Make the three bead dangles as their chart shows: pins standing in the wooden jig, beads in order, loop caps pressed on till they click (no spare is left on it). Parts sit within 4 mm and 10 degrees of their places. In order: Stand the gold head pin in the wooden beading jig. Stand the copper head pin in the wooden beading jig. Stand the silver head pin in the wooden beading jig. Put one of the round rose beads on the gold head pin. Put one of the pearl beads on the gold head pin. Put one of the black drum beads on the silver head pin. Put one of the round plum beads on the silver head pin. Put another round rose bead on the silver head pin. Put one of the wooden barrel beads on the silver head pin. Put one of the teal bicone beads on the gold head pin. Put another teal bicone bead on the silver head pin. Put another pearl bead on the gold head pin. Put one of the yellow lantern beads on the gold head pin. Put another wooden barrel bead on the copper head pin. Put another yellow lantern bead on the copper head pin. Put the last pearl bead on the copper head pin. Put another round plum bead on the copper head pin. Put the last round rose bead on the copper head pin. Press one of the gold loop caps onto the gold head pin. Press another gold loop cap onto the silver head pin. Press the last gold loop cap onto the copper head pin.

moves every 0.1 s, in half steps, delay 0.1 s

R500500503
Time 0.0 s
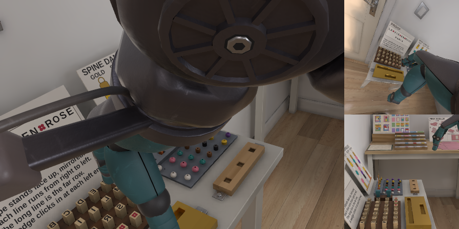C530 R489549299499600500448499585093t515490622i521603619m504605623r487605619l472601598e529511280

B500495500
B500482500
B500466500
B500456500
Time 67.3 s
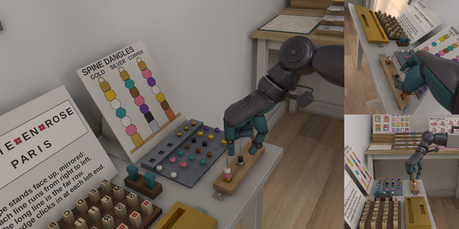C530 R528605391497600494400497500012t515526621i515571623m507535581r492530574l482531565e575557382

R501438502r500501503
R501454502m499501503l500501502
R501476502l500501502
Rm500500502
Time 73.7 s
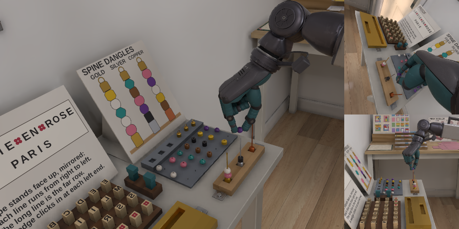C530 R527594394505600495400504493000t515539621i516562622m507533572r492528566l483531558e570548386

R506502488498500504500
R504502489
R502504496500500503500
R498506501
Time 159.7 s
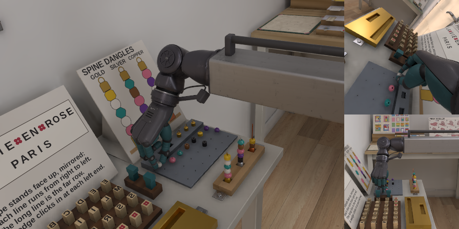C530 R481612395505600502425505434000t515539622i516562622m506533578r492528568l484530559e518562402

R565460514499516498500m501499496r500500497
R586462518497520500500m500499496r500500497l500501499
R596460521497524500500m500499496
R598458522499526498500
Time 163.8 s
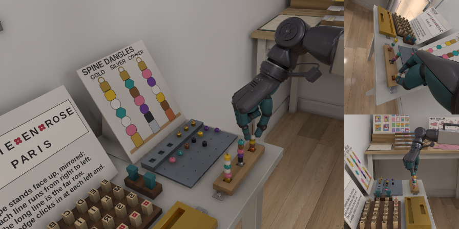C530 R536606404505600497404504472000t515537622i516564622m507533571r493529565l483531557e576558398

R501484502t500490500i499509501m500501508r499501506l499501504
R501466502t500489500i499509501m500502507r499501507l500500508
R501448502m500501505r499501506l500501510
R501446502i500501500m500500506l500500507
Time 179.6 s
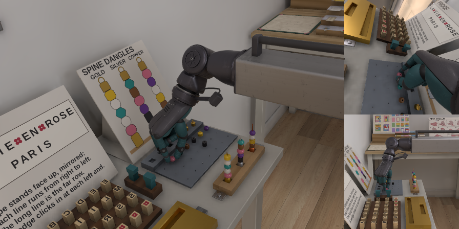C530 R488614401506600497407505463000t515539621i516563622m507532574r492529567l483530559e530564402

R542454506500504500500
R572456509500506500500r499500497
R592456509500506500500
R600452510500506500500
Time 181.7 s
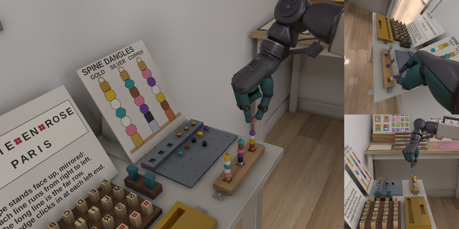C530 R537595403507600496404505473000t515539621i516563622m507532572r492529565l483531557e575548399

R494510502
R495510504
R500510503t502509497
R503512500
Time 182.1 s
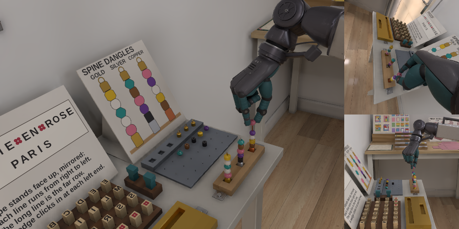C530 R536597404507600496404505473000t515539621i516563622m507532572r492529565l483531557e574550399

R503516500
R501518502
hold
hold
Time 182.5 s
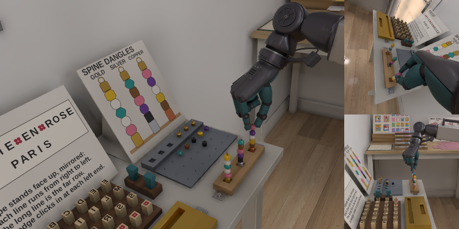C530 R536600403507600496404505473000t516539621i516563622m507532572r492529565l483531557e574552399

hold
R501500502
Rt500507497i500496499
Rt500502499i500499500r500500499
R501502502t500499500i500501500r500500499l500500499
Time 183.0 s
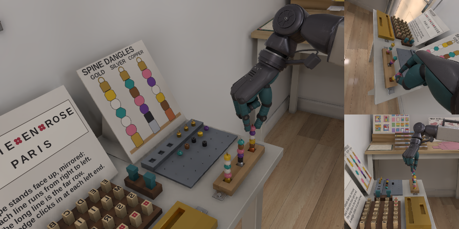C530 R536600403507600496404505473000t516539621i516563622m507532572r492529565l483531557e574553399

Rr500500499l499500500
Rt500499500r499500500l500500501
Rt500499500i500501500r500500501l501500501
R501498502t500497500i499503500r500500501l501500500
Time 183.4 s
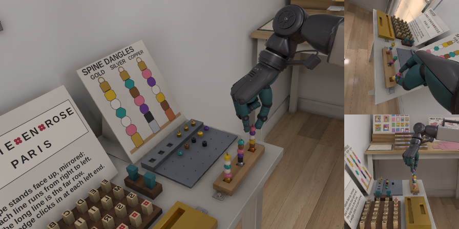C530 R536600403507600496404505473000t516537622i516564623m507532572r491529565l482531557e574553399

R500490503t500491500i500507500m500501503r500500503l500500502
R500482503t500489500i500507500r500502505l500499506
R501470502t499491500i500504500m500502510r500501506l500501508
R501462502i499500500m500501506r500502505l500501505
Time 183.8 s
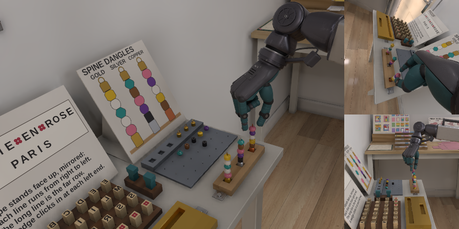C530 R536598403507600496404505473009t516528622i515571623m507533574r492530570l482530561e574550399

R501472502m500501504l500501503
Ri500499500m500501503r500501503l500501502
Rl500501502
Rm500501503r500500502l500501502
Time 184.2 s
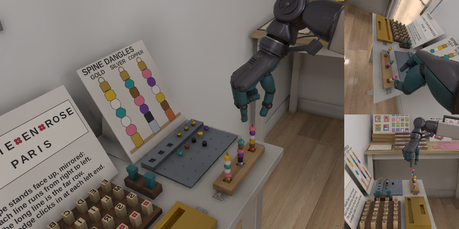C530 R536593403507600496404505473012t515525622i515570623m507534581r492531575l482531565e574547399

Rm500501503r499500503l500501505
Rm500502504
Rt500499501i500502500l500500502
Rt499492502i499510500l500500501
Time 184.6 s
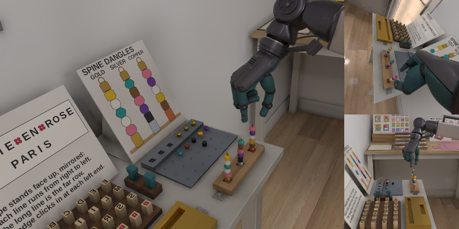C530 R536593403507600496404505473013t515525622i515570623m507536585r491531578l482532569e574547399

Rt500480502i500522498
Rt500472500i500528496
Rt500474498i501523495
Rt500483498
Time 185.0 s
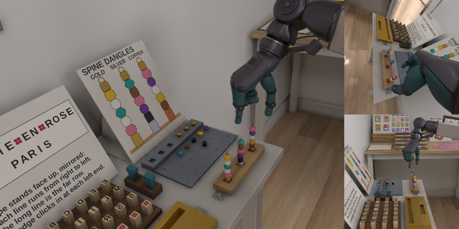C530 R536593403507600496404505473048t515502624i515595621m507537586r491531578l482532570e574547399

hold
hold
hold
Rt500503500i500497501
Rt500507500i500494502
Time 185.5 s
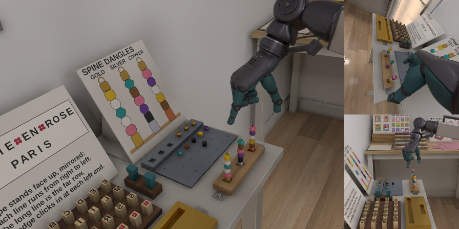C530 R536593403507600496404505473064t515491622i515603619m507537586r491531578l482532570e574547399

Rt500510500i500491503
Rt500511499i500490502
Rt500510496i499490496
Rt500511489i500490491
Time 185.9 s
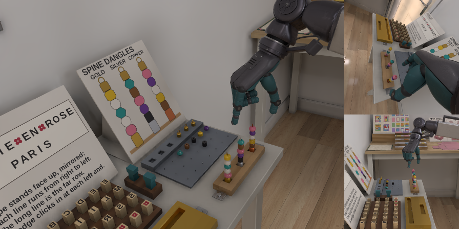C530 R536593403507600496404505473045t515504621i515590621m507537586r491531578l482532570e574547399

Rt500510486i500490486
Rt501510488i501490487
Rt501509492i501490492
Rt502509496i502490497
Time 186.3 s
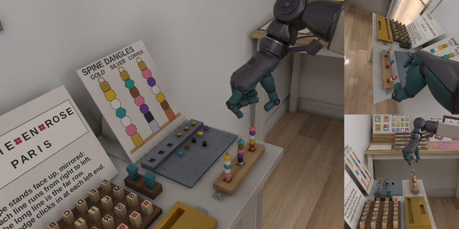C530 R536593403507600496404505473027t516516607i516579607m507537586r491531578l482532570e574547399

Rt501509497i501490499
Rt501510498i501490499
Rt501511499i501495499
Rt500508500i500495500
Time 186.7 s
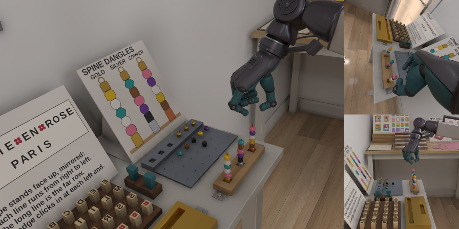C530 R536593403507600496404505473007t518529604i518566605m507537586r491531578l482532570e574547399

Rt500503500i500499500
Rt500497499i501495498m500499499r500500498l501500500
Rt500495500i500499500m499500500r500500499l500500501
Rt500499500i500498500
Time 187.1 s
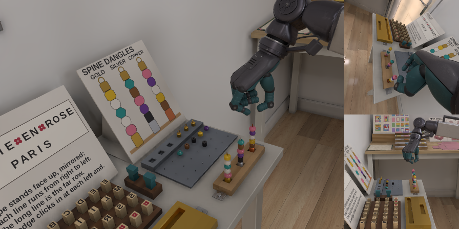C530 R536593403507600496404505473004t518530603i518562604m507536586r491531578l482532570e574547399

Rt500503501m500500501
Rt500504500
Rt500504498i501495497m500499499r500500499l501500500
Rt501509495i502489494m500498496r501499496l502500497
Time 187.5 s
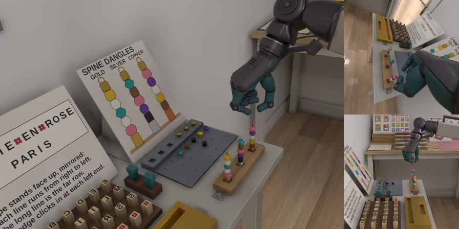C530 R536593403507600496404505473002t518533604i518562604m506536587r491531578l481532570e574547399

Rt500501500i500500501m500500501r501500500l501501501
Rm500501502r500500501
Ri499506503
Rl500500501
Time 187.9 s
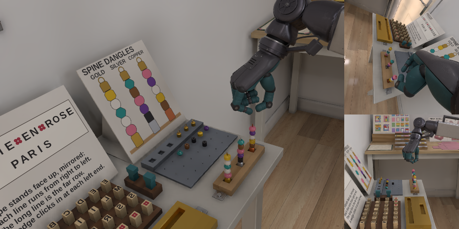C530 R536593403507600496404505473000t518535603i519560604m506536587r491531579l482532570e574547399

R490502507500504500500
R470504517500514500500r500500499
R453508525500524500500
R447512529501530502500
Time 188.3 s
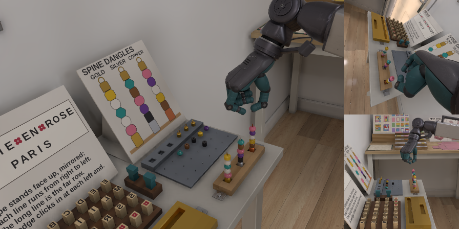C530 R532594405507600495402506479000t518534603i519561604m506536587r491531579l482532570e572547399

R444516529501534502500
R447518527501534502500
R452520526501534502500
R453522525501536502500
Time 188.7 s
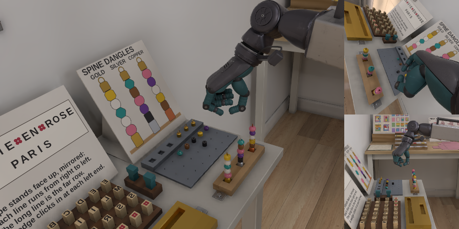C530 R520597411505600494400505502000t518534603i519561604m506536587r491532578l482532570e564550400

R452522526501536502500
R453522525501536502500
R453522525503536500500
R452522523503536500500
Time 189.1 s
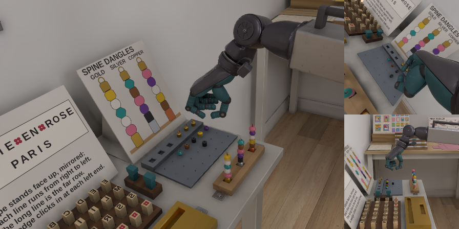C530 R509602416503600493405505531000t518534603i519561604m506536587r491532578l482532570e553554399

R452522526501534502500
R452522526501534502500
R453522525503536500500
R457522522503534500500
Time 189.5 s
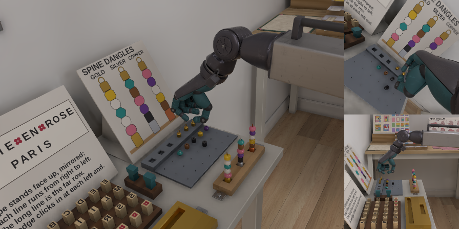C530 R499607421501600493415505553000t518534603i519561604m506536587r491532578l482532570e543558398

R466526518501528502500
R480530513501516502500
R489526506
R497512502500502500500
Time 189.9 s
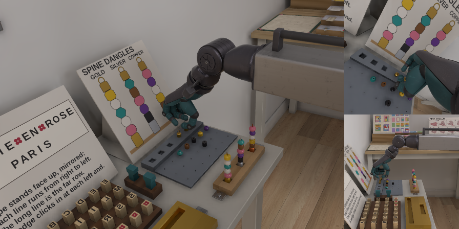C530 R493613424500600493423504564000t518534603i519561604m506536587r491532578l482532570e537563398

hold
hold
hold
R500508503
R498516504500502500500
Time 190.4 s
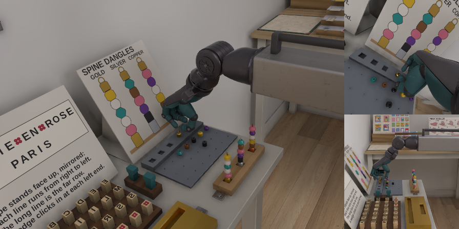C530 R493613424500600493423504564000t518534603i519561604m506536587r491532578l482532570e537564397

R498518504
R500514503
R501508502
hold
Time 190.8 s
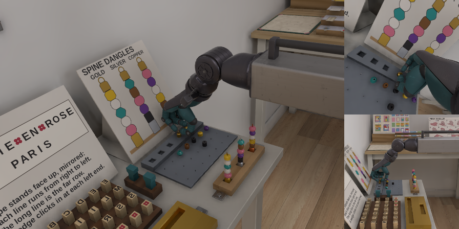C530 R493616424500600493424504565000t518534603i519561604m506536587r491532578l482532570e536567398

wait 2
Rt500503501i500497500
Rt500505500i501496499
Ri501496499
Rt500503500i501495499
Ri500496499
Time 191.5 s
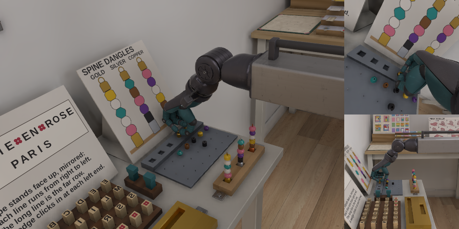C530 R493617424500600493424504565000t518538604i519558603m506536587r491532578l482532570e536567398

Rt500499500i499500500
Rt500500498i500498498m500499498r500499498l501500499
Rt500501498m500498496r500499496l501500497
Rt500503498i501496498m500498496l501499496
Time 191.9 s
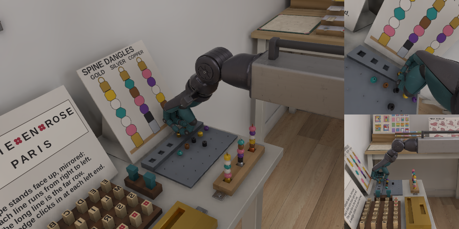C530 R493616424500600493424504565000t518539604i519555603m506536587r491531578l482532570e536567398

Rm500498496r500499496l501499496
Rt501504499i501496499m500499496r500499496l501499496
Rt501505498i501496498m500499496r500499496l501500497
Rt501506498i501495498m500499496r500499496l501500497
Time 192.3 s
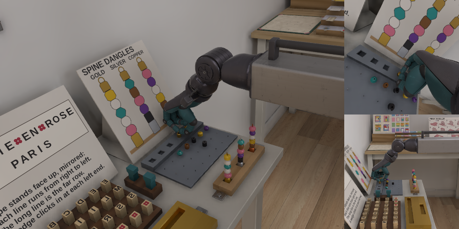C530 R493617424500600493424504565000t518540603i520553602m506534581r492530573l483531564e536567398

R501496502t501506497i501495496m500499496r500499496l501500497
R501490502t501505498i500495497m500499496r500499496l501500496
R502478499i499496497m500499496r500499496
R505464494t501504498i499497498m500499496r500499496l501500497
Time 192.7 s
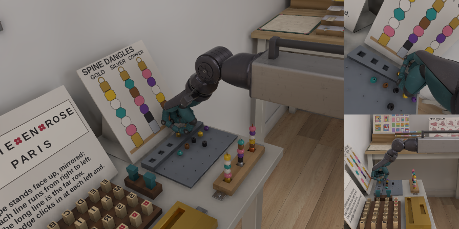C530 R493616424500600493424504565000t518541603i522552602m506533577r492529569l483531561e536566398

R517456475500502500500i500497498m500500496r500500496
R535458449500506497500
R549464429500508497500t500503498l500500501
R555462417499508496500r500501498
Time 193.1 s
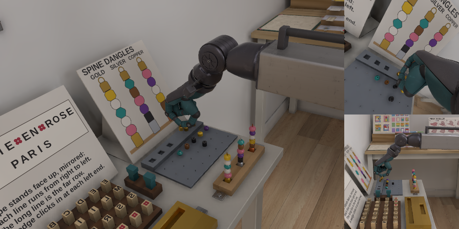C530 R497607417500600494426504567000t518541603i520553602m507532572r492528566l483531557e542558388

R559460411499508496500m500500501
R559460409498508494500l501500502
R558464410496508495500
R557470413498506497500i501497499r499500500
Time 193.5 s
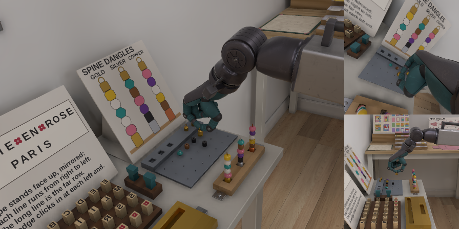C530 R510599398502600493430506571000t517540603i520553602m507532572r492529565l483531558e553551369

R553480423498504497500m500501501
R541490437
R526498461
R511500482499500498500
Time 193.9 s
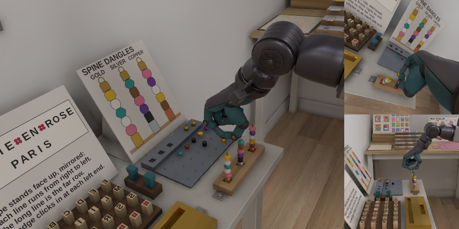C530 R519596383503600493432507573000t517540603i521553603m507533573r492529566l483531559e561549357

R503500498
hold
hold
hold
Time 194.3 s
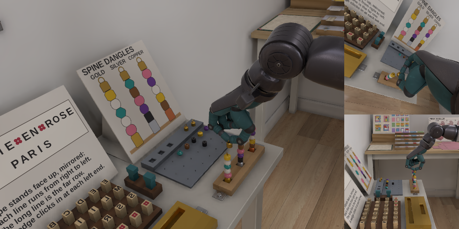C530 R520596382504600492432508573000t517540603i521553603m507533573r492529566l483531559e561548357

hold
hold
R500500503
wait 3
R499498496t502503499i500497498m500500501l501500502
R496498488503500500500
R495496484506500501500
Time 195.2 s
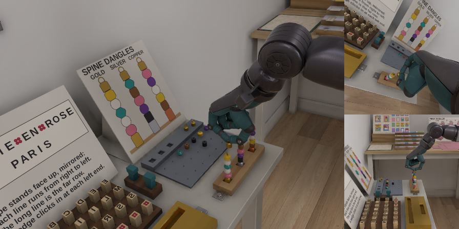C530 R520596381504600493432508573000t518540603i520553603m507533574r492529567l483531559e561548355

R495498486
R496502495
R500506503
R500508507
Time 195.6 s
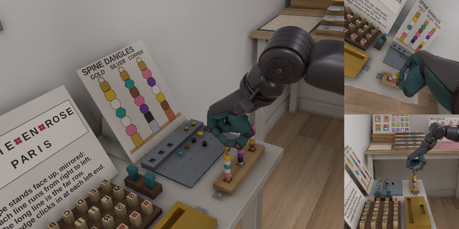C530 R519595379503600495432506573000t518540604i520553603m507533574r492529567l483531559e561549353

R500508507
R501506504
R501504502
hold
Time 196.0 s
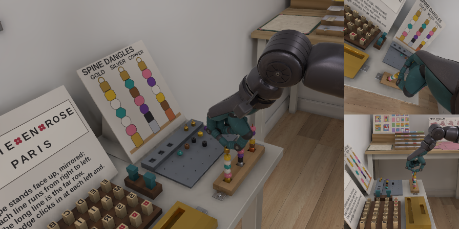C530 R519597379503600495432506573000t518540604i520553603m507533574r492529567l483531559e560550353

hold
hold
R501504502
R501506502
R500508503
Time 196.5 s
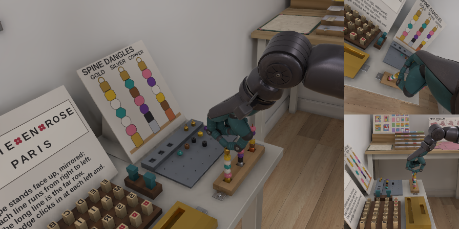C530 R519598379503600495432506573000t518540604i520553603m507533574r492529567l483531559e561551353

R500508503
R501510502
R501510502
hold
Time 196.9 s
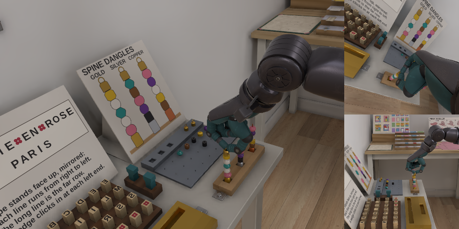C530 R519599379503600495432506573000t519539604i520552601m507533574r492529567l483531559e560552353

R501508504t500505497i500499500
hold
hold
hold
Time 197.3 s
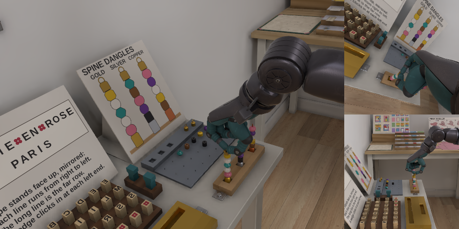C530 R518599379503600495432506573000t519539604i520552601m507533574r492529567l483531559e560552353

R501502502
R501500502
R502498503
R502496503
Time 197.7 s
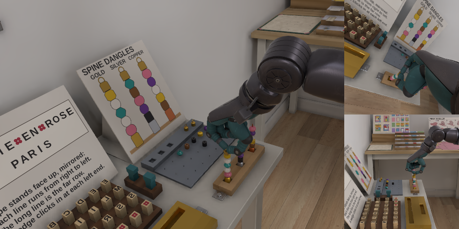C530 R518599379503600495432506573000t519539604i520552601m507533574r492529567l483531559e560552353

R501494502
R501490502
R501486502
R500486503
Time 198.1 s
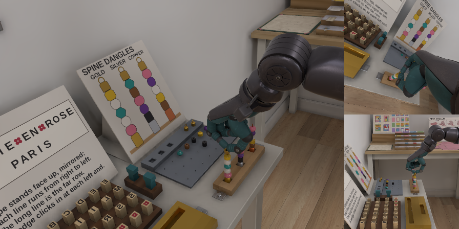C530 R519597379503600495432506573000t519540604i520553602m507533574r492529567l483531559e561550353

R500492503
hold
hold
R481498514494500502500
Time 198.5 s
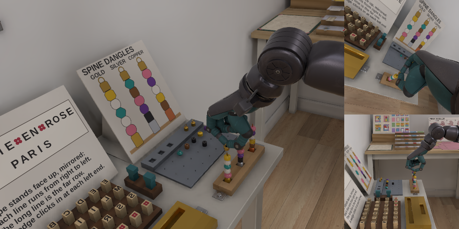C530 R519596379503600495432506573000t519540604i520553602m507533574r492529567l483531559e560549353

R460496527488500504500
R449500535484500505500
R448506534482500506500
R449522533480500507500t500505497i500499500
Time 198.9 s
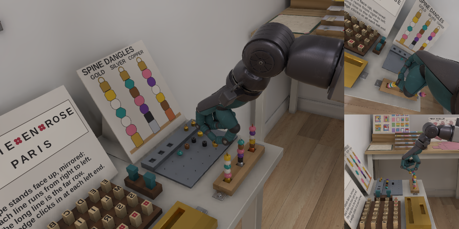C530 R512596383502599488432510573000t519540604i520553602m507533574r492529567l483531559e554548360

R451540531479500508500
R459558528476502508500
R465568523476502508500
R473566517480500507500
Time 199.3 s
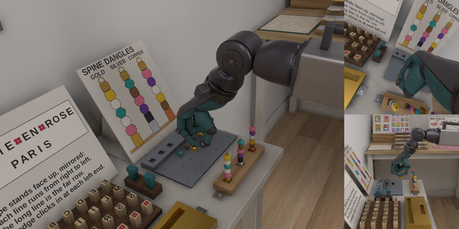C530 R501603388497596473432518571000t518540603i520553603m507533574r492529567l483531559e546554373

R482556513485500506500
R490544507
R497532502
R501516502
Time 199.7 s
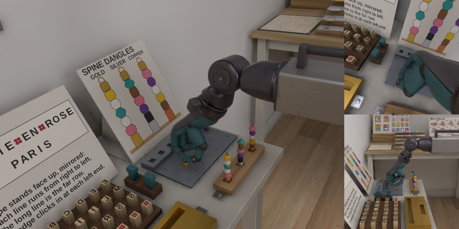C530 R496616391494592462431523568000t518540603i520553603m507533574r492529567l483531559e542566380

R501506502
hold
hold
R501502502
R501506502
